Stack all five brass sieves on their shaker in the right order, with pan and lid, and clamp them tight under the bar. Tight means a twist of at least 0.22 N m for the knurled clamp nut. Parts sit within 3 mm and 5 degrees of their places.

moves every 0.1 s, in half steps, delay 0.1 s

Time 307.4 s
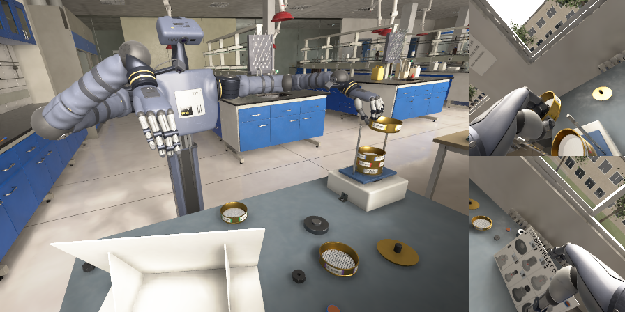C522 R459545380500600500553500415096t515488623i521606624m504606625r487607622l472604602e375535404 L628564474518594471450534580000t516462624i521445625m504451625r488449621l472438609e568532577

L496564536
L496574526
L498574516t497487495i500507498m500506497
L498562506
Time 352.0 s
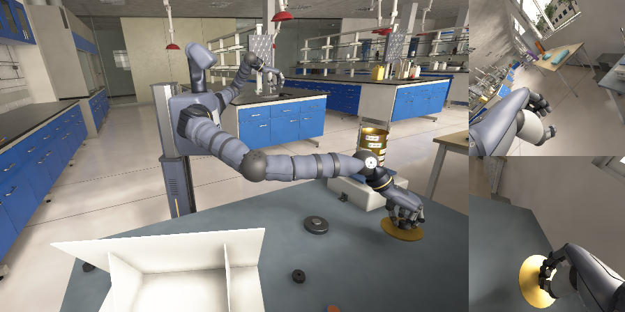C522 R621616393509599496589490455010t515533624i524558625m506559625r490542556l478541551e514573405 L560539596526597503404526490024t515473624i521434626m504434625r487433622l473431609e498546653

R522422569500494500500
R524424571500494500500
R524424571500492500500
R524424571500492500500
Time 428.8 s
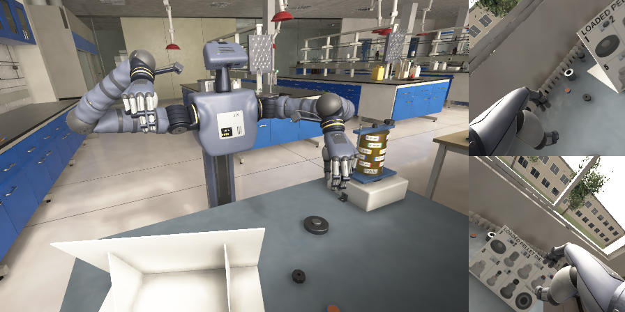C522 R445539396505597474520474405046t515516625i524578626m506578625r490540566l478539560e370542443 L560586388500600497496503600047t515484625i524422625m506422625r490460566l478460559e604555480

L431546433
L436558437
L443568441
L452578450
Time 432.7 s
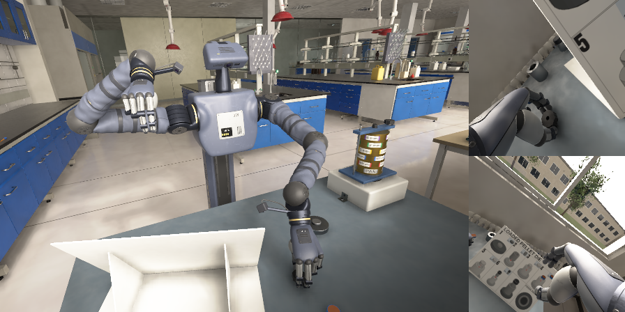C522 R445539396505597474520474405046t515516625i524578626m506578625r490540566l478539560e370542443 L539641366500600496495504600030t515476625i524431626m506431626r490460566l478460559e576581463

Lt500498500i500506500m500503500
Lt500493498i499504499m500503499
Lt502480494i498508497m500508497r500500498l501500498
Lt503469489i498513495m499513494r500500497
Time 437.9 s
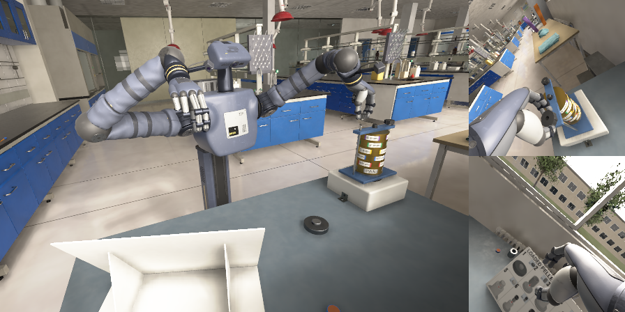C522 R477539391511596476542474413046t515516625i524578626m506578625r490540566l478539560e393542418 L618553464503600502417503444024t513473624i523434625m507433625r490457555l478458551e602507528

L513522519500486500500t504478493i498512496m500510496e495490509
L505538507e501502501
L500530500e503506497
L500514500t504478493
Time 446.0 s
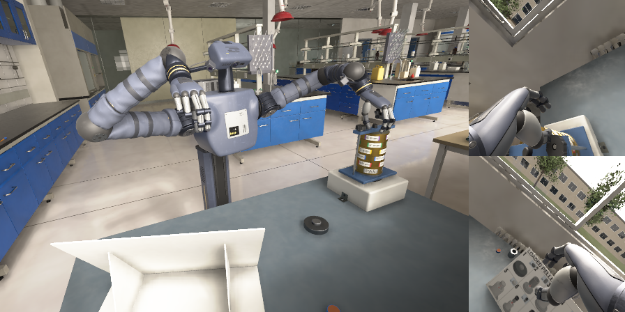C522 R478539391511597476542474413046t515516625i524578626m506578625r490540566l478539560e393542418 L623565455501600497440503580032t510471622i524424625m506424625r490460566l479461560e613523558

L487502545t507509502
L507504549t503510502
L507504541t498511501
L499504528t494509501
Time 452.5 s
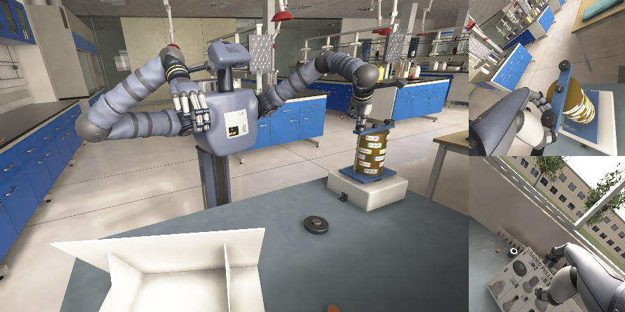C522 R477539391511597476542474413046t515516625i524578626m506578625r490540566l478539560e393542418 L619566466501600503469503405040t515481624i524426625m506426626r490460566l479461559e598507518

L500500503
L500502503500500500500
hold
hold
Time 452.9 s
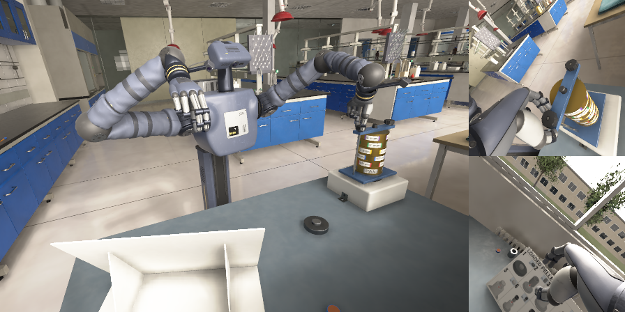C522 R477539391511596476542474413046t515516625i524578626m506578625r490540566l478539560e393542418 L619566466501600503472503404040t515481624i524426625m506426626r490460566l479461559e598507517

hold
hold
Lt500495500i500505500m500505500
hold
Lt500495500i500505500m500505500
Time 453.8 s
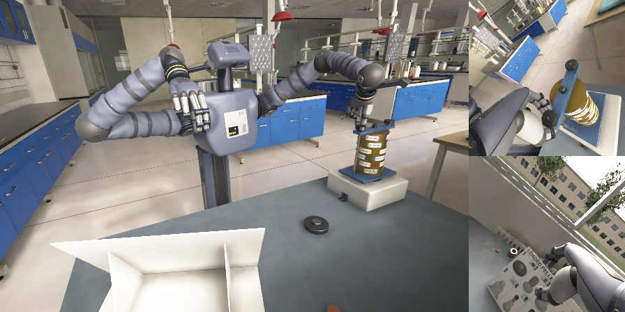C522 R477539391511597476542474413046t515516625i524578626m506578625r490540566l478539560e393542418 L619566466501600503472503404029t515474625i523430625m506431626r490460566l479461559e598507517

Lt501483495i499510498m500509496r500500498l500500499
Lt503472490i499517496m499517494r500500497l500500497
Lt504467487i498519495m499519493l501500497
L500498500500518500500i498518494m499517493r500500497
L500500500500560500500t503472490i498515495m500514495r500500497l501499498
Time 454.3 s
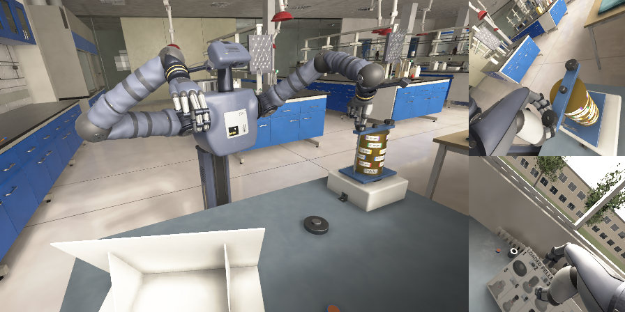C522 R477539391511597476542474413046t515516625i524578626m506578625r490540566l478539560e393542418 L619566466501600503467503406024t516472624i523432625m505435625r490460563l479461556e598507518

L500500500500596500500t502473490m500513495l500500498e505478558
L503500500500610500500t501471489i498517495m501514495r500500497l500500498
L501500499500596500500t500467487i498519494m500515494r500500497l500500498
L503498497500554500500l500499498
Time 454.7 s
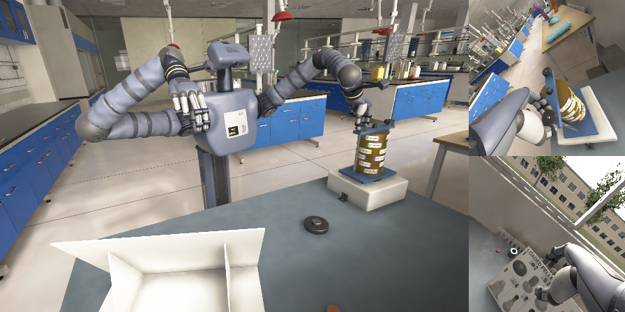C522 R477539391511596476542474413046t515516625i524578626m506578625r490540566l478539560e393542418 L619566467502600502414503449024t518472624i523432625m505435625r491460559l479460554e600504532

Lm500515493r500499498l500499498
Lt498467486
hold
L500500497499510499500r499499499l500499499
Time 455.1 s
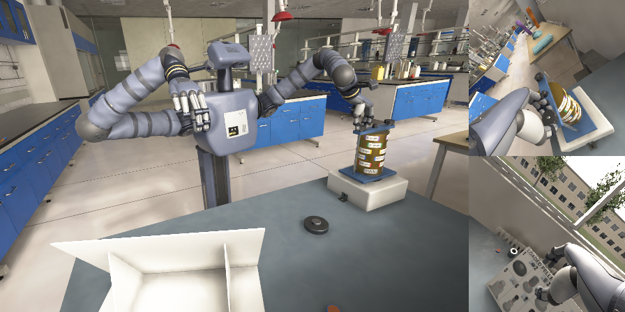C522 R477539391511596476542474413046t515516625i524578626m506578625r490540566l478539560e393542418 L619566467502600502410503456023t518472624i524432625m505435625r491459558l479459552e601504533

L501500499500534500500e505498531
L500500500500552500500
L500500500500560500500t497468487i497519494r500499499e528528559
L501500499500554500500
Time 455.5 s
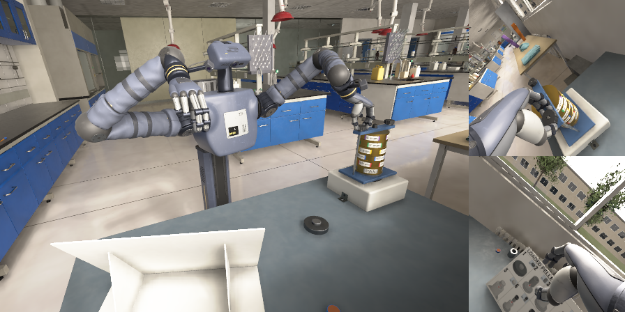C522 R477539391511596476542474413046t515516625i524578626m506578625r490540566l478539560e393542418 L619566467503600501401503487023t519472624i524432625m505435625r490458557l478458551e604506542

L501498499500530500500
Lt495468487m501514494r500499499
Lt493468486
hold
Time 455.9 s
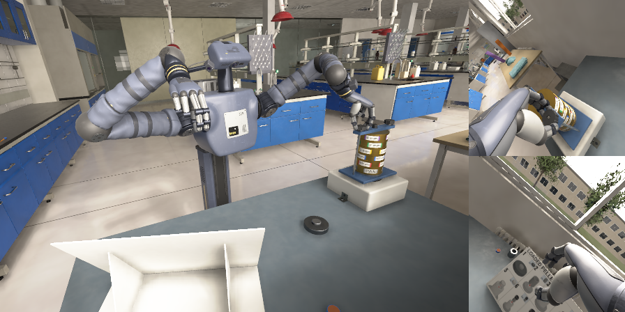C522 R477539391511597476542474413046t515516625i524578626m506578625r490540566l478539560e393542418 L619566467503600501400503499023t520472624i523432626m505436625r490457556l478458551e606509546

L500500497499512501500
L499500499499534501500t491468486e518528534
L499500499500554500500e529550555
L499500499500562500500
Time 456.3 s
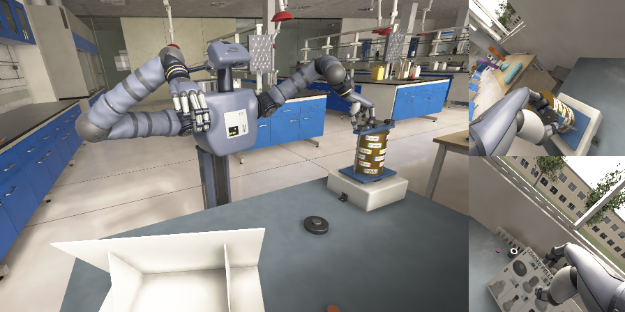C522 R477539391511597476542474413046t515516625i524578626m506578625r490540566l478539560e393542418 L619566467503600500402503520022t522471624i523433625m504435625r490457556l478458551e609514552

L499498501500554500500t488469487
L499498501499532499500t485469487
hold
hold
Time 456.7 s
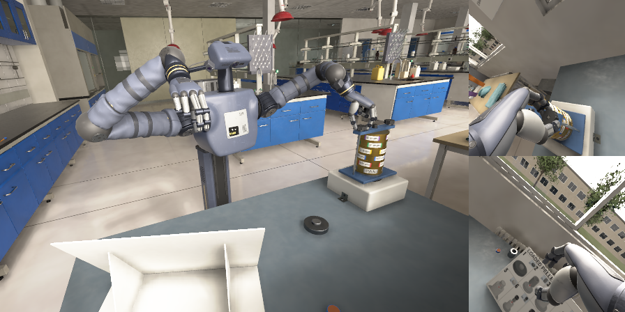C522 R477539391511597476542474413046t515516625i524578626m506578625r490540566l478539560e393542418 L619566467503600499409503542020t526470624i522432625m504437625r490457556l478458551e611519558

Lt490473489i499517495m501511495
Lt494489497i500507498m501505498
Lt500501500i500499500m500499500
Lt499502500i500498500m500498500
Lt498503500i500497500m500497500
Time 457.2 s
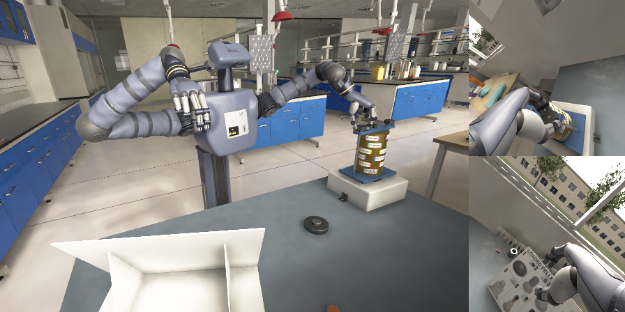C522 R477539391511597476542474413046t515516625i524578626m506578625r490540566l478539560e393542418 L619566467503600499410503543023t528471623i523431626m504436625r490457556l478458551e611519558

Lt498504500i500497500m500496500
Lt494511501i500491500m501489500r500500503l500502502
Lt492510501i501494500m501488500r500501504l501503503
Lt491507501i501497500m502492500r500502507l500502505
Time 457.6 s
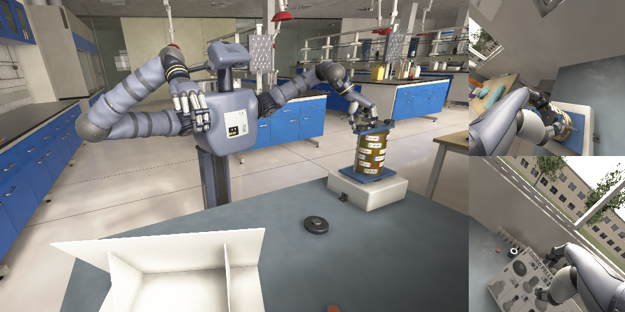C522 R477539391511597476542474413046t515516625i524578626m506578625r490540566l478539560e393542418 L619566467503600499410503543037t524478624i523424626m505427625r490457557l478459552e611519558

Lm501498500
Lt496500500m501501500r500500504l500500502
L500478500t498500500r500500502l501500502
L501452501r500500502
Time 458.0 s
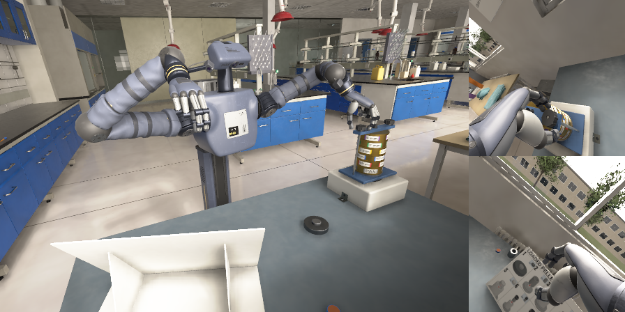C522 R477539391511597476542474413046t515516625i524578626m506578625r490540566l478539560e393542418 L619566467503600499410503543045t516483625i523423626m506423625r490459563l478461556e611519558

L506440502500496500500t499500500
L515446508500492500500r500500502l500500502e489478501
L533460514500482500500r500501501
L552476522500470500500l500500502
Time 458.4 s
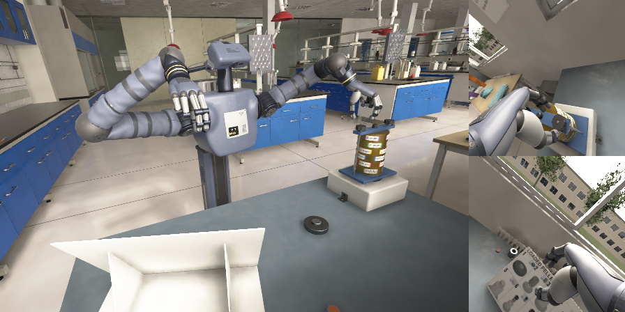C522 R477539391511597476542474413046t515516625i524578626m506578625r490540566l478539560e393542418 L621554468503600499408503539045t515483625i523423626m506423625r490459565l479461558e609515558

L575486529500456500500
L591492535500448500500
L597496538500444500500e499494483
L593498537501446499500e497492479
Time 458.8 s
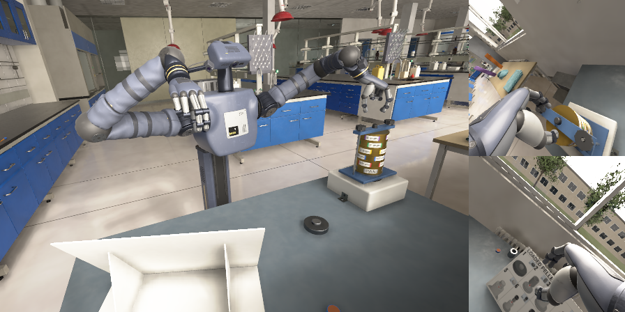C522 R477539391511597476542474413046t515516625i524578626m506578625r490540566l478539560e393542418 L638551474503600500400503507044t515483625i524423626m506423625r490460566l479461560e609515557

L577504531501454499500e500496476
L558516522501466499500
L538532515500478497500
L522544509500488497500
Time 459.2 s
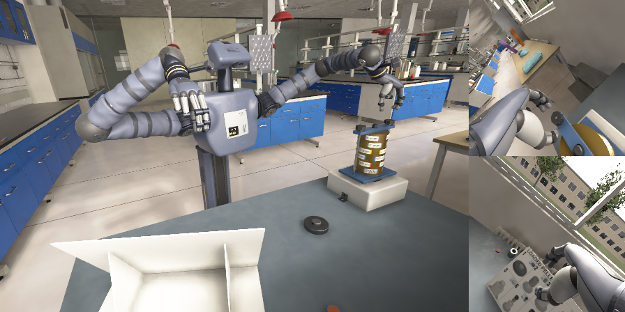C522 R477539391511597476542474413046t515516625i524578626m506578625r490540566l478539560e393542418 L653553480503600501403503477044t515483625i524423626m506423625r490460566l479461560e610515553

L507536504
hold
L499502499
hold
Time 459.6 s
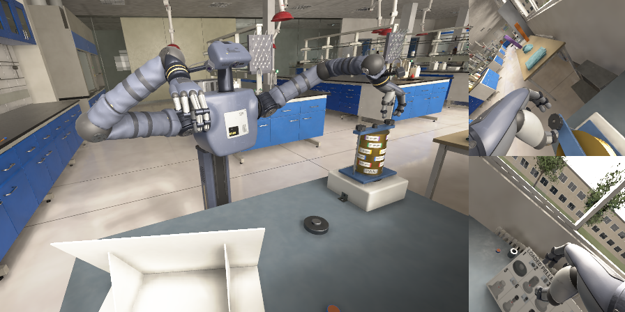C522 R477539391511597476542474413046t515516625i524578626m506578625r490540566l478539560e393542418 L655559481504600501404504474044t515483625i524423626m506423625r490460566l479461560e611517553

L500500500
hold
hold
L499512501
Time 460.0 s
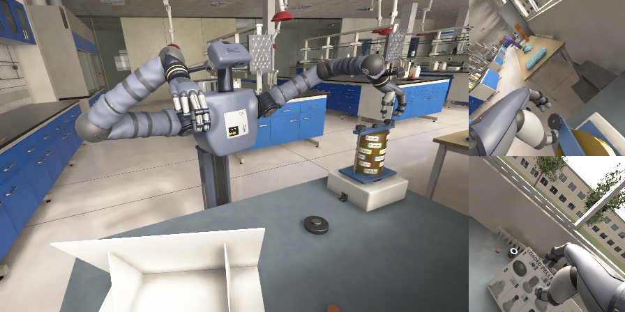C522 R477539391511597476542474413046t515516625i524578626m506578625r490540566l478539560e393542418 L655559481504600501404504474044t515483625i524423626m506423625r490460566l479461560e611517553

L499526501
L501532501
L501528501
L500518500
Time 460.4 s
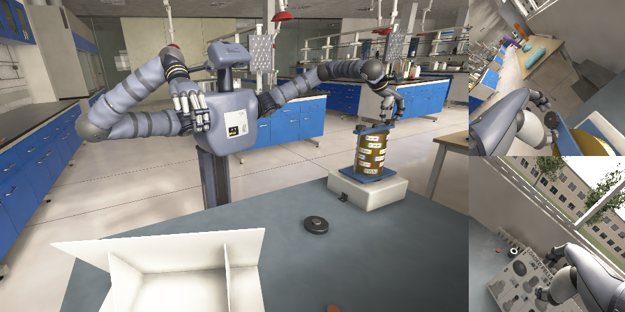C522 R477539391511597476542474413046t515516625i524578626m506578625r490540566l478539560e393542418 L655565481504600501404504474044t515483625i524423626m506423625r490460566l479461560e612520554

hold
hold
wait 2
Lt500495500i500506500m500505500
hold
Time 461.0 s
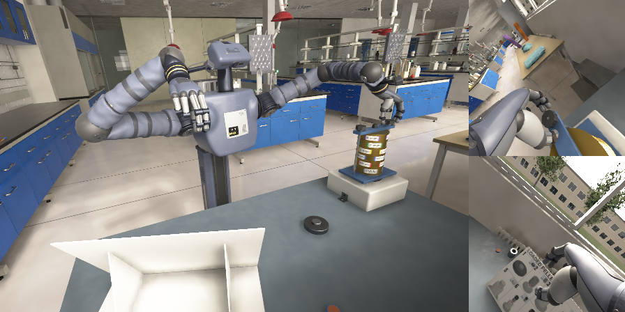C522 R477539391511597476542474413046t515516625i524578626m506578625r490540566l478539560e393542418 L655566481504600501404504474044t515483625i524423626m506423625r490460566l479461560e612520554

Lt500495500i500506500m500505500
Lt500495500i500506500m500505500
Lt500496500i500506500m500505500
Lt500495500i500507500m500505500
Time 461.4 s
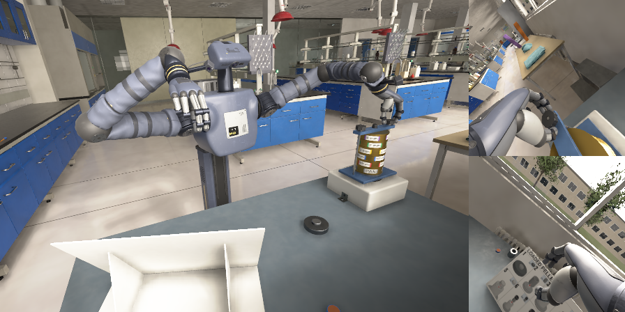C522 R477539391511597476542474413046t515516625i524578626m506578625r490540566l478539560e393542418 L655565481504600501404504474031t515477625i524432626m506430625r490460566l479461560e612520554

Lt500500499i500502500m500505500
Lt500495499i500504499m500502500
Lt501481495i499510497m500507497r500499498l500500498
Lt503469489i498517494m499513494r500500497
L500502500501516501500t504464486i497519493m499515493l501500497
L500500500500554503500t504467488r500500497l501499497e512542550
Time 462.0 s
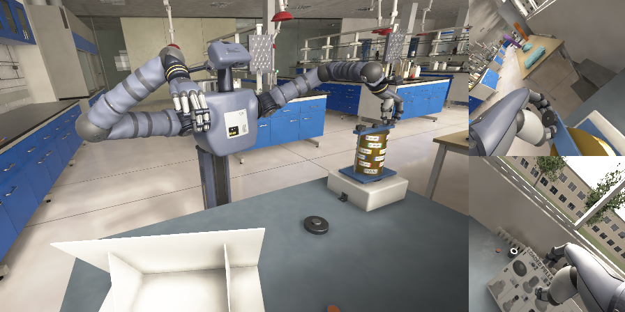C522 R477539391511597476542474413046t515516625i524578626m506578625r490540566l478539560e393542418 L655566481504600501403504475024t515474624i524434626m506434625r490460564l479461558e612520555

L500500500499590504500t503474491i497516495m500511496r500500497
L501500501499604501500t502471489i498519494m500513495r500500497l501500498
L500500500499606499500t501467487i498520493m500513494r500500497l500500498
L499500499500604500500t500465486i498521493l500500498e496542553
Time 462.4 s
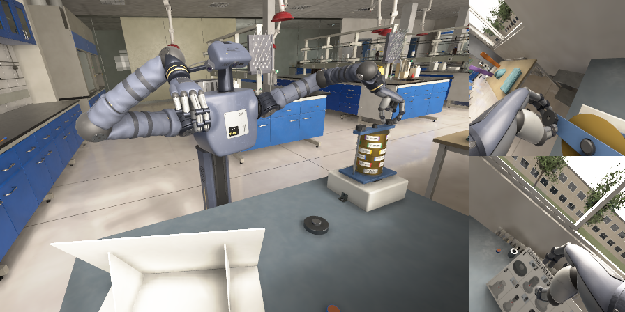C522 R477539392511596476542474413046t515516625i524578626m506578625r490540566l478539560e393542418 L655566481502600500407502537024t519473624i524434626m505436624r490460560l479460555e613533570

L499500499500602500500t499466486m501513495r500499497l500500498
L499500499499600499500l500499498
L497500500499598499500
L497500497500598500500
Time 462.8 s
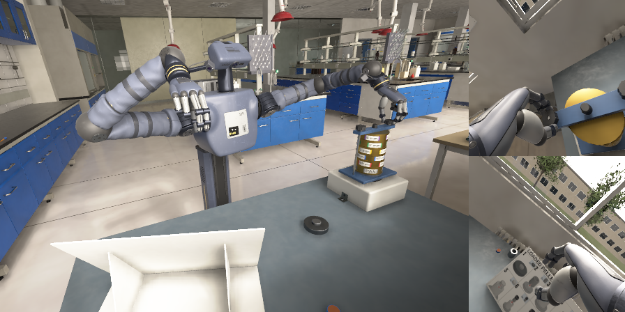C522 R477539391511597476542474413046t515516625i524578626m506578625r490540566l478539560e393542418 L655566481501600498456502590024t518473624i525434626m506435625r491459557l479460552e614538574

L497500497500596500500t498466486r499499499l500499499
L496500499500566500500
L496500499500528500500
L494500500500508500500t497466486m499513494r500498499
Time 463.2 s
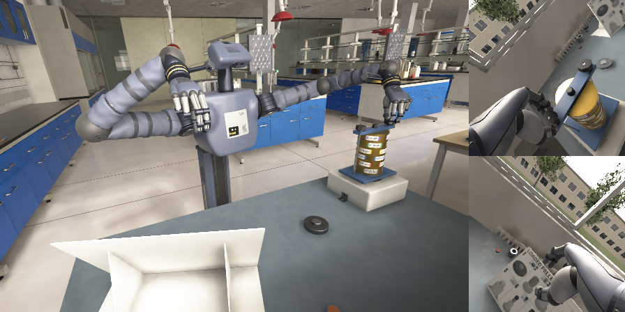C522 R478539391511597476542474413046t515516625i524578626m506578625r490540566l478539560e393542418 L656566481500600497510503600024t519473624i525434626m506436625r490458556l478458551e616538567

L494500500
hold
hold
L497500500501522499500
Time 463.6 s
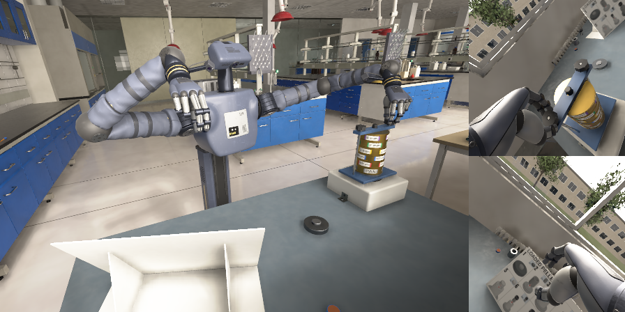C522 R477539391511597476542474413046t515516625i524578626m506578625r490540566l478539560e393542418 L655566481500600497511503599023t518473624i525434626m505436625r490457556l478458551e616538567

L499500501501546499500
L499502501503560500500
L499502501501562501500t496466486
L497500500500542500500
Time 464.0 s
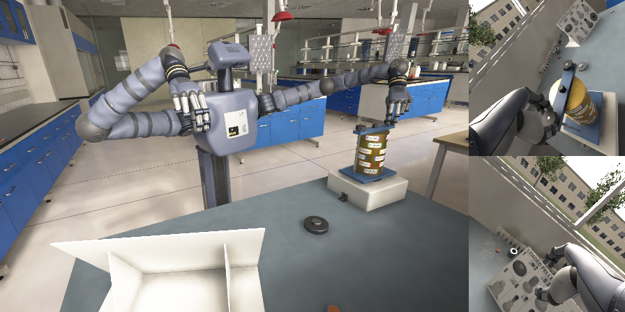C522 R477539391511597476542474413046t515516625i524578626m506578625r490540566l478539560e393542418 L656566481499600497547503588023t519473624i525434626m505436625r490457556l478458551e618538556

L497500503500518500500
hold
L497500503t495466486
Lt497471490i497518494m500511496
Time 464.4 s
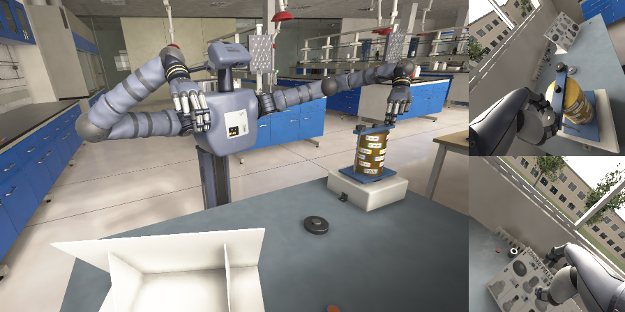C522 R477539391511597476542474413046t515516625i524578626m506578625r490540566l478539560e393542418 L656566481498600497553503585023t518473624i525434626m505436625r490457556l478458551e618537553

L496500502501490499500t497487497i499508498m500505498
L496500502501472499500t500501500i500499500m500499500e495498539
L496502502501442499500t500501500i500498500m500498500
L497502503500412500500t501502500i500496500m500497500
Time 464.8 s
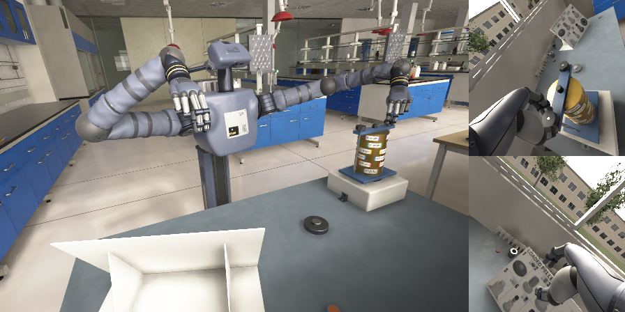C522 R477539391511597476542474413046t515516625i524578626m506578625r490540566l478539560e393542418 L655566481499600498533502594028t517476625i524433626m505434625r490457556l478458551e617538561

L499500501500400500500t502502500i500495500m500497500
L500498500499400499500t500506500i500493500m500492500r500502504l500502502e481502563
L500498500499402499500t498505500m501492500l501503503
L499498499499406499500t497503500m501495500r500502507l500501504
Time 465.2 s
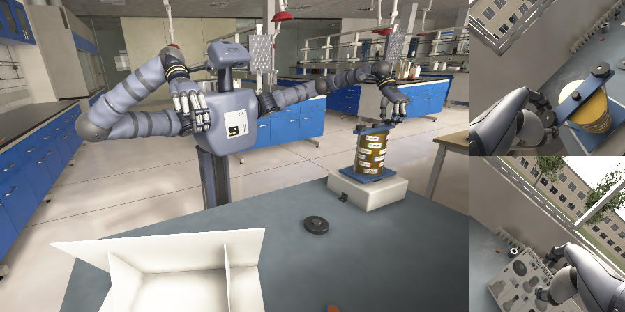C522 R477539391511597476542474413046t515516625i524578626m506578625r490540566l478539560e393542418 L655566481501600499462501592040t518481625i524426626m505426625r490459559l478460553e614538574

L499500499499406499500i499500500m501499500l500500503
L499500499500400500500l500500502e500472479
L500500497500394500500m500501500r500500502l500500502
L500498497500390500500r500500502
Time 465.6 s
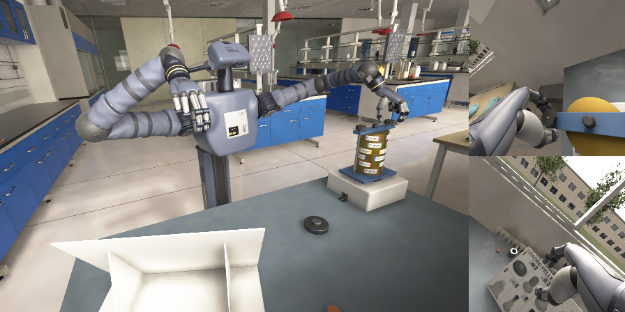C522 R477539391511597476542474413046t515516625i524578626m506578625r490540566l478539560e393542418 L655566481502600499410502543041t515481625i523426626m506425625r490459563l478461556e614534570

L500500497500388500500r500500502l501500502e503446415
L501500499501386499500i500500499r500500502
L500500500503390500500l500500502
L499502499501424501500l500500502
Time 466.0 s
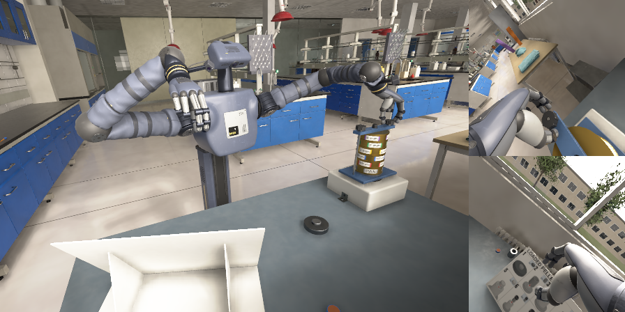C522 R477539391511596476542474413046t515516625i524578626m506578625r490540566l478539560e393542418 L655566481503600500407502463041t515481625i523426625m506425625r490459566l479461558e614524551

L499500499501468501500
hold
hold
hold
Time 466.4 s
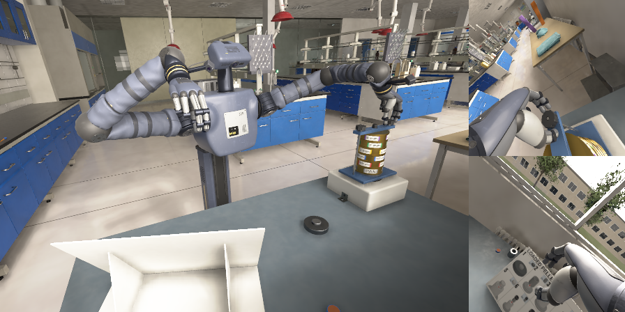C522 R477539391511596476542474413046t515516625i524578626m506578625r490540566l478539560e393542418 L655566481502600501413502451041t515481625i523426625m506425625r490459566l479461560e614524547

hold
hold
L499502499
hold
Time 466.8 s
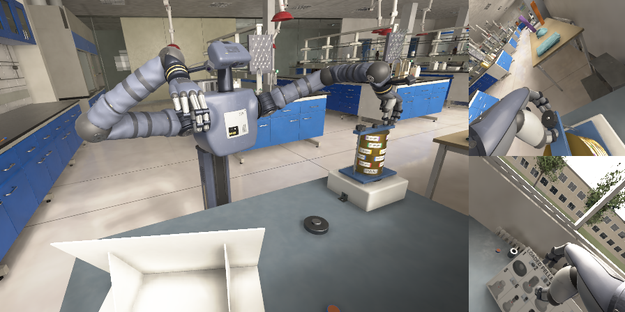C522 R477539391511597476542474413046t515516625i524578626m506578625r490540566l478539560e393542418 L655566481502600501413502451041t515481625i523426625m506425625r490459566l479461560e614524547

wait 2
Lt500494499i500504500m500505500
hold
Lt500495500m500505500
Lt500497500i500504500m500505500
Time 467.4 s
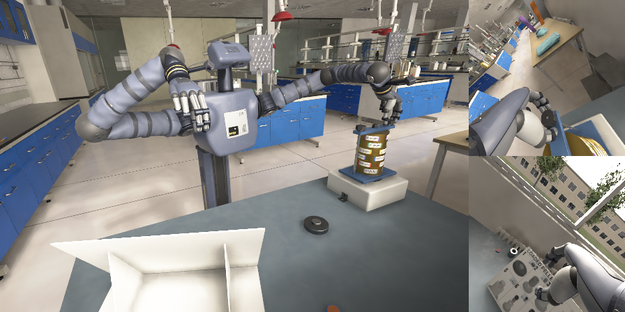C522 R477539391511597476542474413046t515516625i524578626m506578625r490540566l478539560e393542418 L655566481502600501413502451032t515477624i523429625m506430625r490459566l479461560e614524547

Lt499497500m500505500
Lt499496500i500504500m501500500
Lt500498500i501500500m500502499
Lt501485496i499506499m500508497r500500498l500500498
Lt503473490i498512496m499515494r500500497
Lt503471489i498514496m499515494l501500497
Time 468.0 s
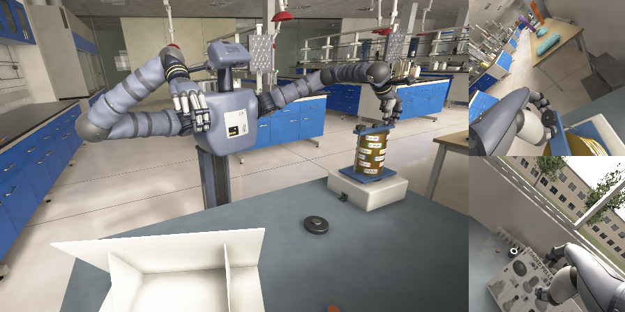C522 R477539391511597476542474413046t515516625i524578626m506578625r490540566l478539560e393542418 L655566481502600501413502451026t515474624i524432625m506432625r490459565l478461559e614524547

L500498500500510500500t503473490m500515494r500500497e498494509
L500498500500534500500t502477492i499511497m500513495r500500497l501499498e499500531
L500498500500556500500t502477493l501499498
L500498500499566499500t501474491i499514496m500514495r500500497l500500498
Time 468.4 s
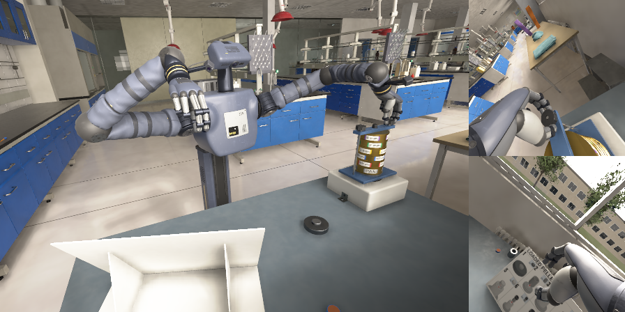C522 R477539391511597476542474413046t515516625i524578626m506578625r490540566l478539560e393542418 L655566481502600501406502465025t518473624i523432625m506434625r490459562l479460556e614525553

L500498497499558499500t498470488i498516495m500514494l500500498
L500498494499532499500t495467486i498518494m500514494r500500497l500500498
L499498492500512500500t492468487m500512495l500499498
Lr500499498l500499498
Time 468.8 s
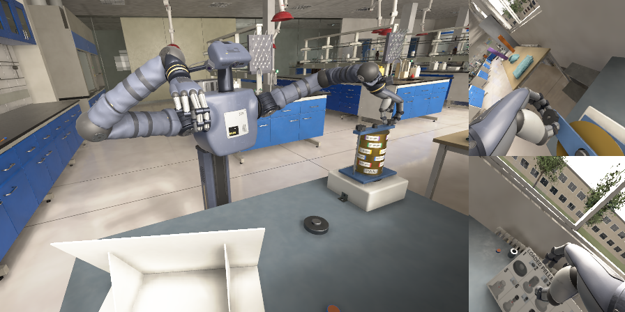C522 R477539392511596476542474413046t515516625i524578626m506578625r490540566l478539560e393542418 L655566482502600500400502496022t524472624i522432625m505437624r490460559l479460553e614528560

Lt491468487
Lt495480494i500511497m501508497
Lt499496499i500502499m500501499r500501501l500500501
Lt500501500i500499500m500499500
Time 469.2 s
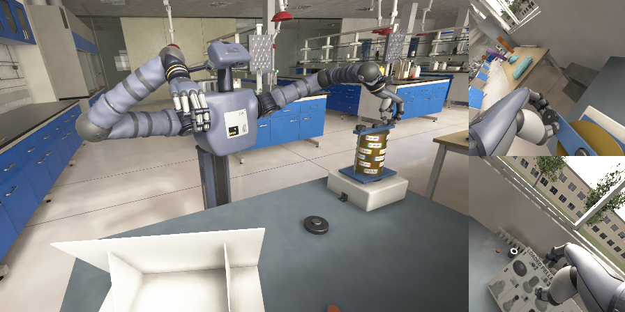C522 R477539392511596476542474413046t515516625i524578626m506578625r490540566l478539560e393542418 L655566482502600501400502496024t524473624i522431625m505437625r491459557l478459552e614528560

Lt500502500i500498500m500498500
Lt499503500i500497500m500496500
Lt498507500i500494500m500492500r500500501l500501501
Lt495511500i501490500m501486500r500500502
